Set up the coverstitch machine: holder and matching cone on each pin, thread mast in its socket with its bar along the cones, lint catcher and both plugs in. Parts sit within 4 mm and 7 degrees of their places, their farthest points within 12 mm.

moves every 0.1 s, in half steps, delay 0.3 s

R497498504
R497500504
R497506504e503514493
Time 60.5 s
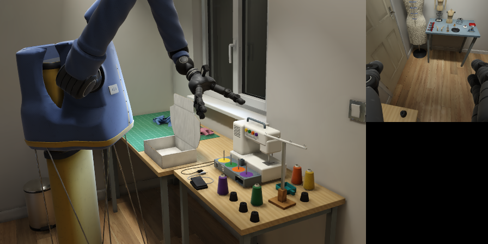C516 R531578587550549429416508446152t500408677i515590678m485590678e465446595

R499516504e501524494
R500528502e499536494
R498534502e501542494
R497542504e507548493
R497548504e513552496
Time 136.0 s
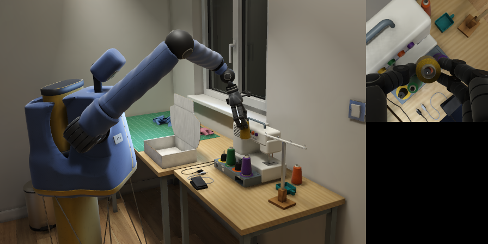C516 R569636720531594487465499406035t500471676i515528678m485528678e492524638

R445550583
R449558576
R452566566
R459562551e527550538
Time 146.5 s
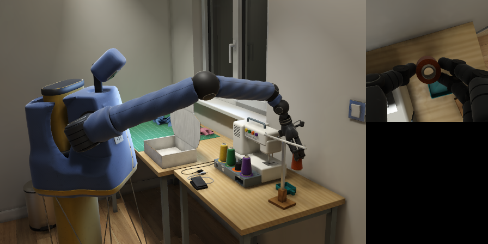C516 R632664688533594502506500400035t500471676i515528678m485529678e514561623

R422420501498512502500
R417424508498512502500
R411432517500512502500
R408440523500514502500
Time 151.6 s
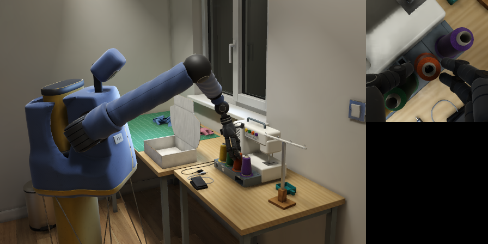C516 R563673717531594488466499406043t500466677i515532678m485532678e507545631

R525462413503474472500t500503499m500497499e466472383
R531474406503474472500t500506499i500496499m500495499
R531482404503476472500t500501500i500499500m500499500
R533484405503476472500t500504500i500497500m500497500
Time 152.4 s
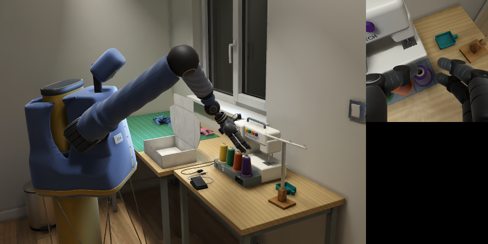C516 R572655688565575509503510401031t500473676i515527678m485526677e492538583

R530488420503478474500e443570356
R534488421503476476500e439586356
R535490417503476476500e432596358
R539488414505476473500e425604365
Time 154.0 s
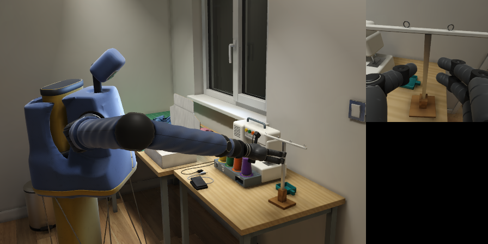C516 R595648636580533550553500415035t500470677i515528678m485528678e457578517

R501496506
hold
hold
R497498504
Rt500503500i500497500m500497500
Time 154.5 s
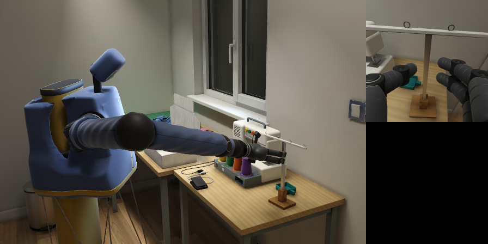C516 R596648636580532550553500415035t500470677i515528678m485528678e458578518

R507502507t500505500i500495500m500495500
R518506514t500505500i500495500m500495500
R524508521500498500500t500505500i500495500m500495500
R528508522t500505500i500495500m500495500e533506521
R525508519t500505500i500495500m500495500e529500520
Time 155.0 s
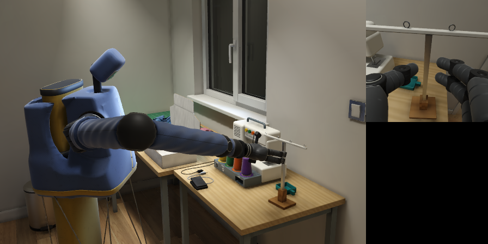C516 R597648637580533550553500415029t500474677i515525678m485525678e458579518

R519506516t500505500i500495500m500495500e524506515
R510502510t500505500i500495500m500495500
R503498505t500505500i500495500m500495500
Rt500505500i500495500m500495500
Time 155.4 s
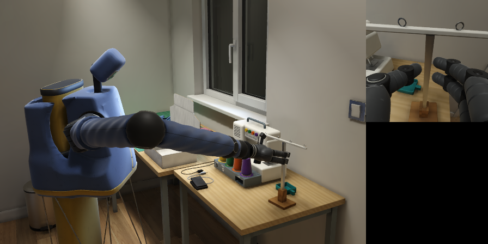C516 R603651641580533551554500416016t500480677i515519678m485519678e466579523

Rt500501500i500494500m500495500
Rt500507497i500495498m500495498
Rt500515493i500489495m500489495
Rt500524488i500484492m500484492
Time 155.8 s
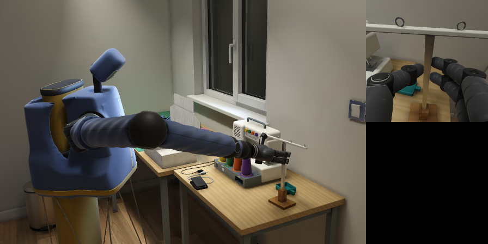C516 R604651642580532551554500416009t500484677i515515679m485515679e466579523

Rm500483492
Rt500523489i500483492
hold
hold
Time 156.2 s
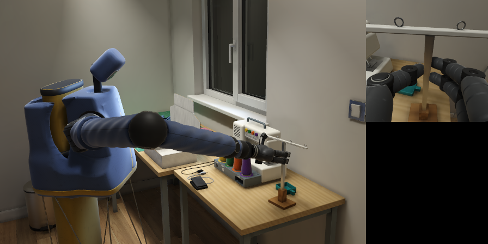C516 R604651642580532551554500416006t500485676i515514678m485514678e466579523

hold
hold
R498496502
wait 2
R498482502
R498466502
R498442502
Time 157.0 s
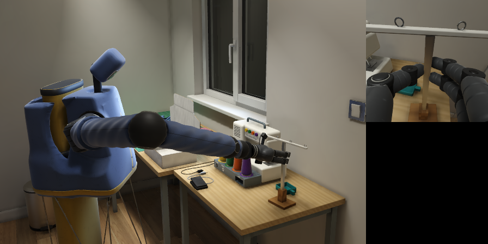C516 R604651642580532551554500416006t500485676i515514678m485514678e466579523

R499422504e482460500
R499412504e481454504
R499410506e481456504
R496408509500504500500e482456507
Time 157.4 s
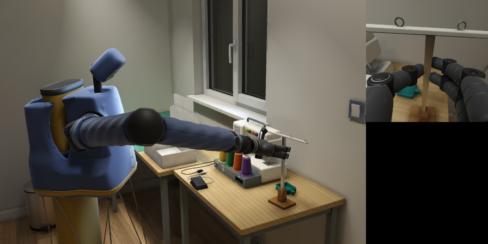C516 R604641641580532551554500416006t500485676i515514678m485514678e463574523

R492410521e487454512
R479428553500504500500
R472448582498506500500
R467472597498506500500
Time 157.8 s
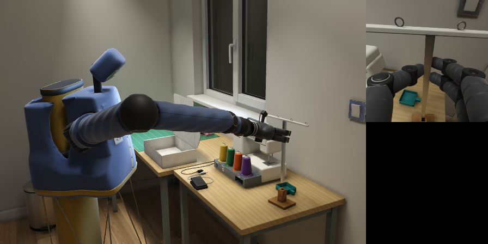C516 R603622643581532549552500415006t500486676i515514678m485514678e459563525

R463488605500506500500e541464553
R462502603500506500500e545466560
R462506603e549470565
R462510603500504500500
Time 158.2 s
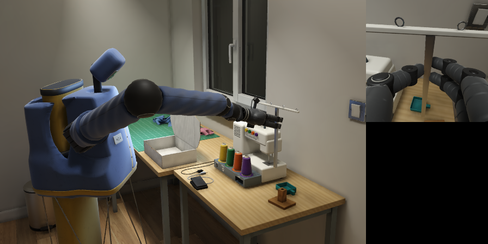C516 R596615662583533546549500413006t500486676i515514678m485514678e466554535

R462512603500506500500
R462518601498506500500e555474584
R462518601498506500500e554472590
R460518600500504500500e553476596
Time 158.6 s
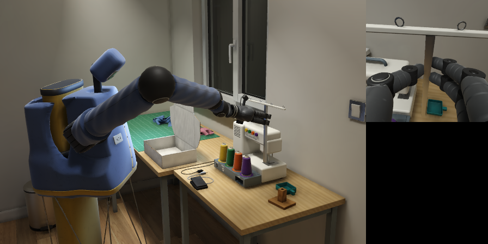C516 R588618683584532543545500411006t500486676i515514678m485514678e476547550

R460520600500504500500e549474603
R458520598500506500500
R456520597498506500500
R457522594498506500500
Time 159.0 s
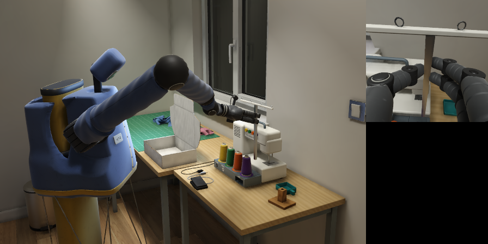C516 R580623704586532540542499409006t500486676i515514678m485514678e487540572

R461522586
R469516563500504500500e522490588
R480508539
R488502518
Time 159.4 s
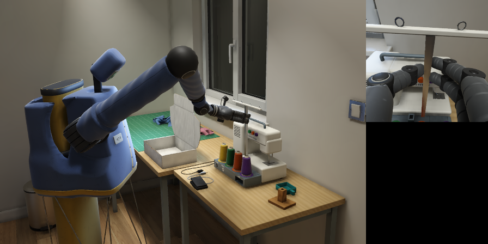C516 R572628723587532537539499408006t500486676i515514678m485514678e496536597

R495500507
hold
hold
hold
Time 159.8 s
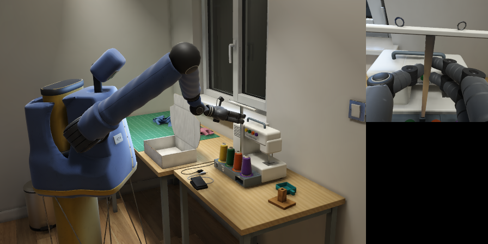C516 R569629728588532536538499407006t500486676i515514678m485514678e497535605

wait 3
R501504504500502500500
R501510506
R501514506
R499514504
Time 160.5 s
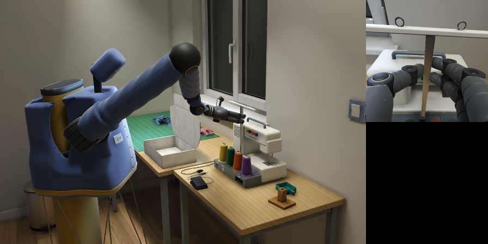C516 R569629728588532536538499407006t500486676i515514678m485514678e497535606

R499512504
R497510504
R497508504
hold
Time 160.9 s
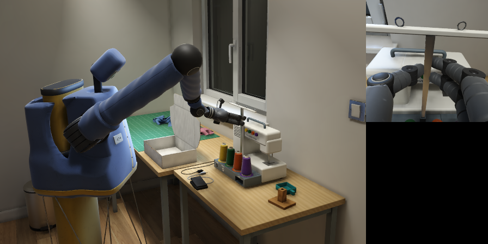C516 R570633728588532535537499407006t500486676i515514678m485514678e499537607

hold
hold
R498510502
R498520502
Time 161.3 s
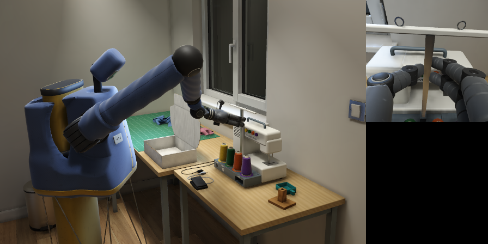C516 R570634729588532535537499407006t500486676i515514678m485514678e500538608

R498528502
R500532502
R500530502500502502500e512516511
R498526502
R495516503
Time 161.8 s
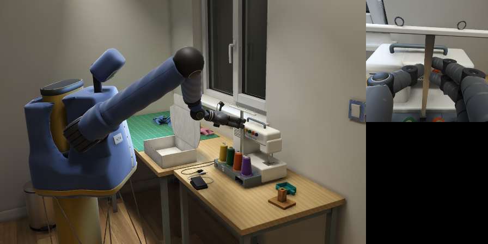C516 R570637728588532535537499407006t500486676i515514678m485514678e502541608

hold
hold
Rt500517492i500487494m500487494
Rt500509498i500495499m500495499
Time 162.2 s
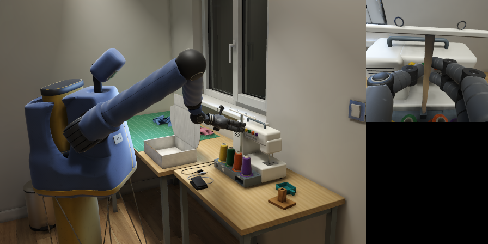C516 R570641728588532534536500407006t500486676i515514678m485514678e503542610

Rt500479508i500518505m500516505
Rt500445507i500553506m500552506
R500502502t500429500i500570500m500570500
Rt500449496i500548498m500548498
Rt500472493i500528494m500528494
Rt500487496i500515496m500515496
